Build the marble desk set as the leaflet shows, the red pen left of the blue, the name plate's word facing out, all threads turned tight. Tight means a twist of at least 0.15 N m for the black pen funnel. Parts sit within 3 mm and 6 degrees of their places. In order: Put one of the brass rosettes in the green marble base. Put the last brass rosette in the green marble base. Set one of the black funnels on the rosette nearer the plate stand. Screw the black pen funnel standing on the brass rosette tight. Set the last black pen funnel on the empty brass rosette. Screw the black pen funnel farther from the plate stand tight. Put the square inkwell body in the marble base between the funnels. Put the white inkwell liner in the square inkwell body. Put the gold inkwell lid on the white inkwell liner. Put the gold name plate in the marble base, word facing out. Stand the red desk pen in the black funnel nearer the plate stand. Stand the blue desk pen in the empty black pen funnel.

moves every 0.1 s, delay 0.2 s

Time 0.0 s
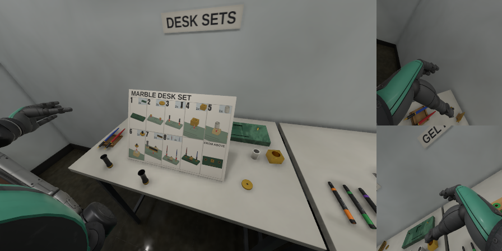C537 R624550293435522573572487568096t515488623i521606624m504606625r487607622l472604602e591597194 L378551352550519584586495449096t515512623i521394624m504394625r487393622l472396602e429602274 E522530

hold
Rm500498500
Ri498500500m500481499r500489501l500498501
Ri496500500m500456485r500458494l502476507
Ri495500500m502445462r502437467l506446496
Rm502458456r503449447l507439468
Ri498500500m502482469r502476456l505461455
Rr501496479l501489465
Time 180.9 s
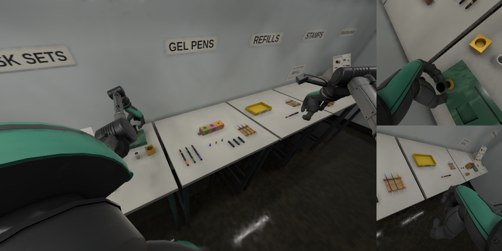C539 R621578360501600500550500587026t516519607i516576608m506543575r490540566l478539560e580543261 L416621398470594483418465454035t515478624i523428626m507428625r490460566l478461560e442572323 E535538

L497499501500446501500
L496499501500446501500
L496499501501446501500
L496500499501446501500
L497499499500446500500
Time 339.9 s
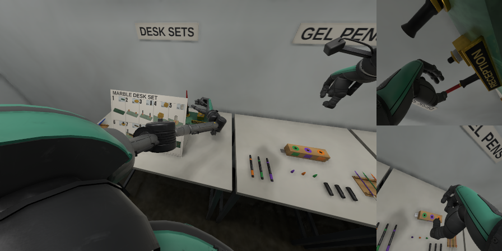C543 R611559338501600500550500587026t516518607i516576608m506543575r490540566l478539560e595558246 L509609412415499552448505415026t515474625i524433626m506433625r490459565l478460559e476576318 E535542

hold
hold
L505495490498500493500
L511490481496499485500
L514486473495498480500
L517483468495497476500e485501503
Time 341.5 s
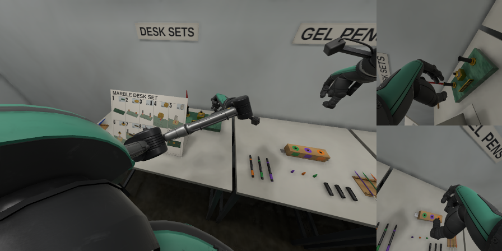C543 R611559338501600500550500587026t516518607i516576608m506543575r490540566l478539560e595558246 L531595374454582535472524407026t515474625i524433626m506433625r490460566l478460559e466584315 E535542

L516496466494497473500
L516497466493498474500
L516499466493498474500
L516500467493497474500
L516502467493498474500
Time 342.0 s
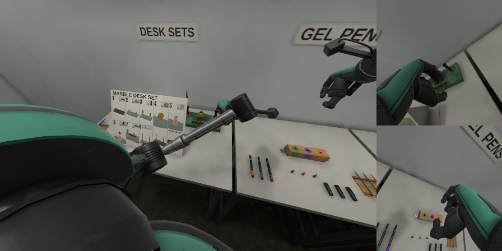C543 R611559338501600500550500587026t516518607i516576608m506543575r490540566l478539560e595558246 L542592355499597523488522403026t515474625i524433626m506433625r490460566l478460559e466593305 E535542

L516504466494498474500e490518470
L516504466494497474500e483513477
L516505466493498474500e480511479
L515505467493498474500e482512473
L514505469494498476500e484511469
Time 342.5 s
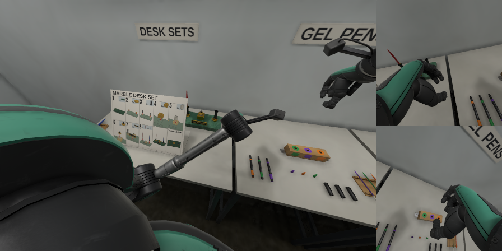C543 R611559338501600500550500587026t516518607i516576608m506543575r490540566l478539560e595558246 L552593336546588512502513401026t515474625i524433626m506433625r490460566l478460559e461602290 E535542

L512503476495499481500e486506480
L509503483497499487500e489502489
L504502492
L501501498499500498500
hold
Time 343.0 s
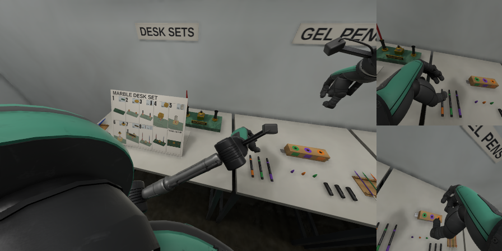C543 R611559338501600500550500587026t516518607i516576608m506543575r490540566l478539560e595558246 L560595322575565507508501400026t515474625i524433626m506433625r490460566l478460559e453606279 E535542

hold
hold
hold
B499502500
B496508501
L499499500 B491517503
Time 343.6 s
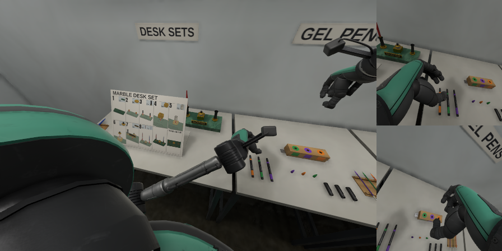C543 R611559338501600500550500587026t516518607i516576608m506543575r490540566l478539560e595558246 L561595321577564506508500400026t515474625i524433626m506433625r490460566l478460559e452606278 E535542

B487525504
B483532505
B480537506
B478540507
B478541507
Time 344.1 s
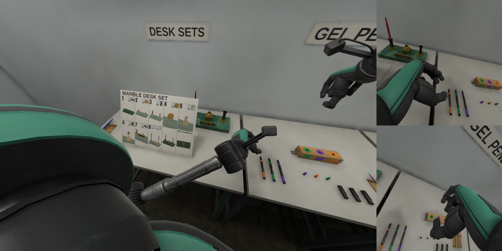C543 R611559338500600500550500587026t516518607i516576608m506543575r490540566l478539560e597558246 L561595321576564506508500400026t515474625i524433626m506433625r490460566l478460559e455606278 E535542

B479540507
B480538507
B482534506
B485528504
B489520503
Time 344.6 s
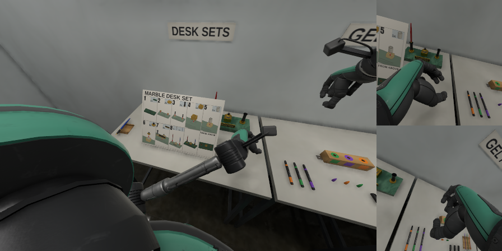C543 R611559338501600500550500587026t516518607i516576608m506543575r490540566l478539560e597558246 L561595321577564506508500400026t515474625i524433626m506433625r490460566l478460559e455606278 E535542

B493512502
B497506501
B499507500
B497515499
B494525498
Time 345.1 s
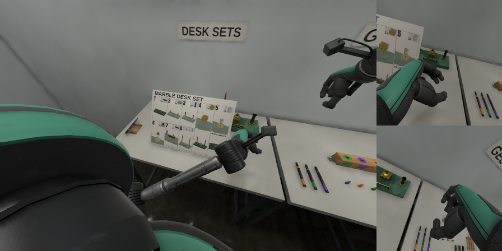C543 R611559338501600500550500587026t516518607i516576608m506543575r490540566l478539560e595558246 L561595321577564506508500400026t515474625i524433626m506433625r490460566l478460559e453606278 E535542

B492534497
B491541496
B490545496
B490547496
B490547495
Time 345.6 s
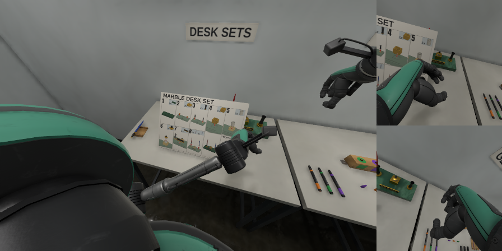C543 R611559338501600500550500587026t516518607i516576608m506543575r490540566l478539560e598558246 L561595321577564506508500400026t515474625i524433626m506433625r490460566l478460559e455606277 E535542

B490545495
B491542496
B492536497
B493529498
B495520499
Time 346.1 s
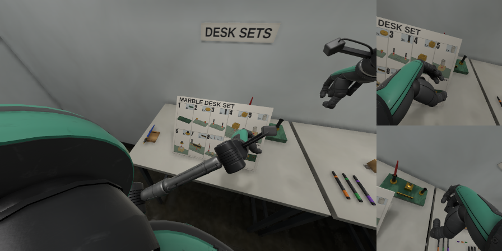C543 R611559338501600500550500587026t516518607i516576608m506543575r490540566l478539560e597558245 L561595321577564506508500400026t515474625i524433626m506433625r490460566l478460559e455606277 E535542

B498510499
hold
hold
hold
hold
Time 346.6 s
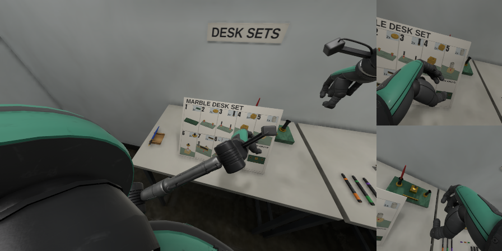C543 R611559338501600500550500587026t516518607i516576608m506543575r490540566l478539560e595558246 L561595321577564506508500400026t515474625i524433626m506433625r490460566l478460559e453606278 E535542

hold
E500503
E500514
E500527
E500531
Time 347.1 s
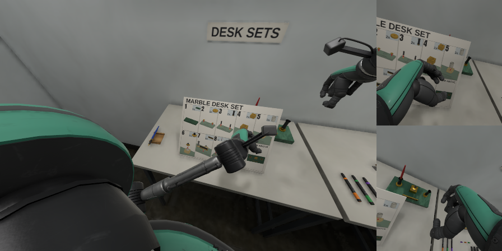C544 R611559338501600500550500587026t516518607i516576608m506543575r490540566l478539560e595558246 L561595321577564506508500400026t515474625i524433626m506433625r490460566l478460559e453606278 E535542

hold
hold
hold
hold
hold
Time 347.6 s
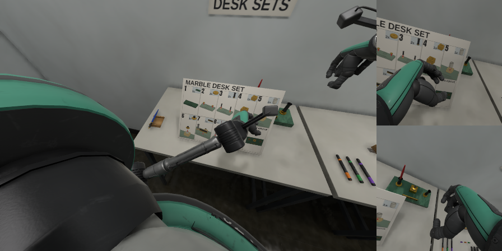C550 R611556340501600500550500587026t516518607i516576608m506543575r490540566l478539560e595555248 L561592323577564506508500400026t515474625i524433626m506433625r490460566l478460559e453604279 E535549

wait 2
L490492506501505502500t500499500i500501500m500501500
L479484513503510504500
L468477520505514506500
L461472525505517507500e462479537
L457470527506520508500
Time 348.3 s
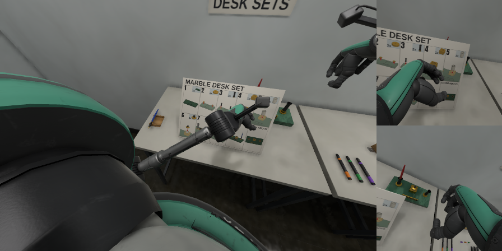C550 R611556340501600500550500587026t516518607i516576608m506543575r490540566l478539560e595555248 L555588326574567501498503400025t515473625i524433626m506433625r490460566l478460559e448602284 E535549

L455472527507521509500
L452478526507521508500
L450484525508521508500
L449492524508521507500e457472498
L448499524508520506500e467481489
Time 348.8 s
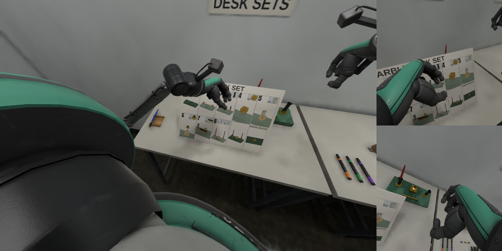C550 R611557340501600500550500587026t516518607i516576608m506543575r490540566l478539560e595555248 L530574340560579485461513409024t515473625i524434626m506434625r490460566l478460559e425587300 E535549

L448506523509519506500e475489485
L448510522510519506500e483494485
L448512522509519506500e489497488
L448513522509518506500e493497493
L449517521509519506500
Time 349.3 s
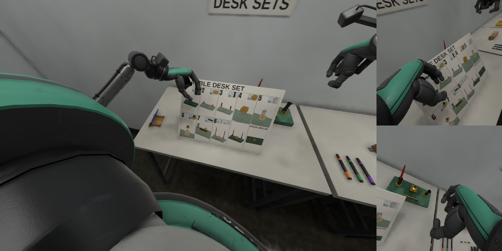C550 R611556340501600500550500587026t516518607i516576608m506543575r490540566l478539560e595555248 L500576353544588481429520432024t515473625i524434626m506434625r490460566l478460559e407578295 E535549

L450521521509520507500
L452525520510520508500
L455530518510520508500
L459537517509520508500
L462541515508520508500
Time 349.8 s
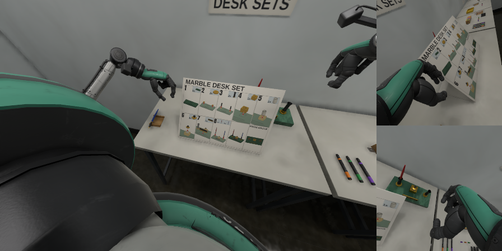C550 R611556340501600500550500587026t516518607i516576608m506543575r490540566l478539560e595555248 L473588364526595485408520465024t515473625i524434626m506434625r490460566l478460559e405575294 E535549

L465544514508519509500
L468546513508519509500
L471544511508518508500
L475539510507516507500
L481530507505512506500
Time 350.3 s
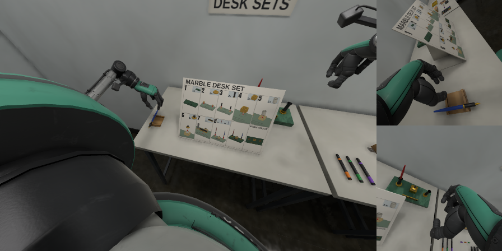C550 R611556340501600500550500587026t516518607i516576608m506543575r490540566l478539560e595555248 L452611373508599494400508502024t515473625i524434626m506434625r490460566l478460559e405572299 E535549

L487519504504508504500
L494509502
hold
L500500500
hold
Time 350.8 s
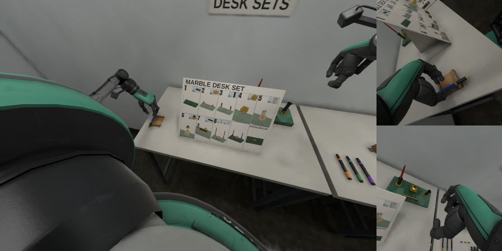C550 R611556340501600500550500587026t516518607i516576608m506543575r490540566l478539560e595555248 L445623376500600500402500519024t515473625i524434626m506434625r490460566l478460559e408571303 E535549

L500501500
L503508500500501500500
L505516500500502500500
L503519500
L502519501500501500500
L501517500
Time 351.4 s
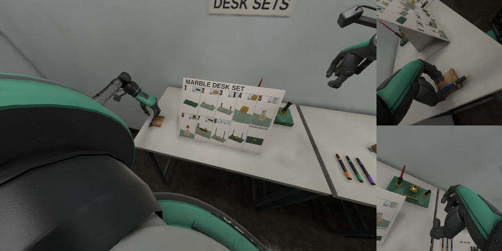C550 R611556340501600500550500587026t516518607i516576608m506543575r490540566l478539560e595555248 L446628376500600500402500520024t515473625i524434626m506434625r490460566l478460559e409572304 E535549

L500513500
L500508499
L500502500
hold
Lt500497500i500504500m500503500
